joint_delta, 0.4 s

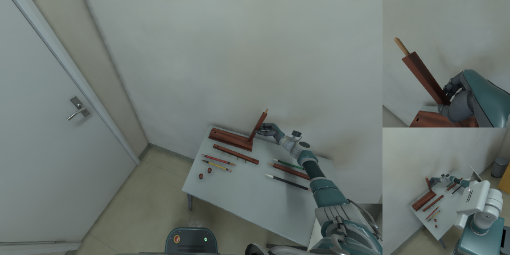R joints 19 48 -15 56 137 -41 -26, 621 -390 168, 40 83 -39, 92 -38 11, 15, tips 15 28 124, 21 59 126, 4 58 125, -13 54 121, -28 55 110. Torso joints 826. Base. Camera 131 -6 745, 66 1 -76, 1 -100 0

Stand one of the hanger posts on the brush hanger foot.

R505488503479498490485485t501513496i500492497m500495498r501500500l500500500 B500500500
